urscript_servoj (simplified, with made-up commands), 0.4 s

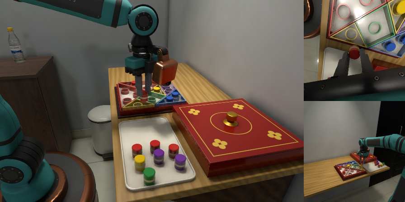R joints -2 -11 118 -1 73 56, 529 17 92, 0 -1 -100, 80 60 -1, 26. Camera 499 -579 366, 8 88 -46, 100 -10 0
servoj([-0.0406, -0.1952, 2.0589, -0.0095, 1.2802, 0.9731])
rq_move(195)

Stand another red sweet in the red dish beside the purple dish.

servoj([-0.2657, -0.1441, 2.0140, 0.0000, 1.2740, 1.1959])
rq_move(201)
